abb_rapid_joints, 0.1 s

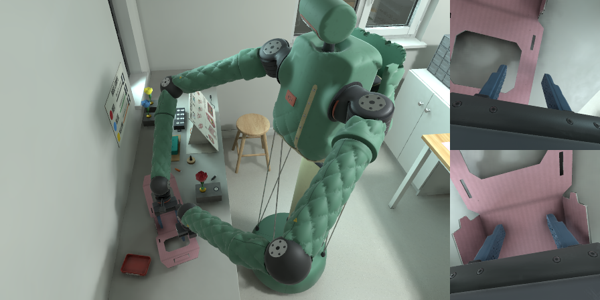R joints 62 43 -99 96 74 -46 -26, 716 -143 16, 6 34 -94, 99 -16 0, 71. L joints 78 26 -116 99 75 -54 -20, 668 -5 58, -2 -14 -99, -99 16 0, 60. Torso joints 912. Base. Camera 883 675 1244, -36 -62 -69, -86 51 -1
T_ROB_R: MoveAbsJ [62.4,42.9,-99.1,95.7,74.1,-46.3,-25.8], vmax, fine, tool0;
T_ROB_R: g_MoveTo 71.2;
T_ROB_L: MoveAbsJ [77.7,25.7,-116.2,99.1,74.8,-53.7,-20.1], vmax, fine, tool0;
T_ROB_L: g_MoveTo 59.7;
Set_torso [911.8];
Set_base [0.0,0.0,0.0];

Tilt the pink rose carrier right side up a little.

T_ROB_R: MoveAbsJ [63.0,43.5,-98.8,97.1,74.2,-47.4,-25.2], vmax, fine, tool0;
T_ROB_R: g_MoveTo 71.7;
T_ROB_L: MoveAbsJ [77.8,25.7,-116.2,99.2,74.8,-53.7,-20.1], vmax, fine, tool0;
